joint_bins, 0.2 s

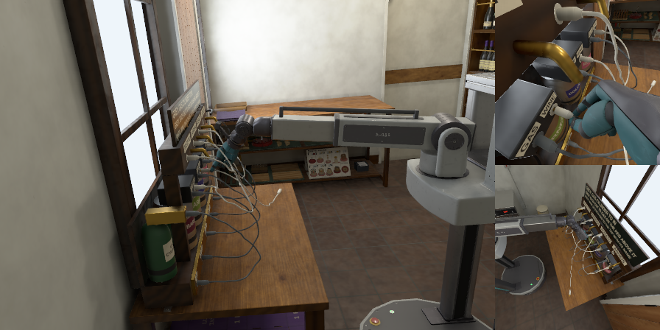R joints 12 94 194 -13 -57 96, 850 -188 298, 62 31 -72, 8 -94 -33, 0, tips 15 43 122, 16 60 122, 6 36 81, -8 30 71, -17 31 63. Torso joints 686. Base. Camera 686 1162 798, 2 -94 -34, -100 1 -8

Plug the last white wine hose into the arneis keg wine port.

127 128 133 128 128 129 0 128 129 128 128 128 128 128 128 128 127 129 129 128 128 128 128 128 128 128
